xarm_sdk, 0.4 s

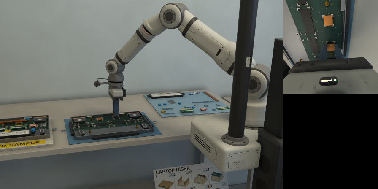R 510 430 864, 0 0 -100, 100 0 0, 25. Base. Camera -994 756 1430, 91 -28 -30, -28 -96 1
arm.set_servo_cartesian([510.4, 429.8, 863.6, 180.0, -0.1, 89.8])
arm.set_gripper_position(192)
base.move(0.0, 0.0, 0.0)

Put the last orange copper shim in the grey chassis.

arm.set_servo_cartesian([510.5, 429.8, 856.4, 180.0, -0.2, 89.7])
arm.set_gripper_position(146)
base.move(0.1, 0.0, 0.0)
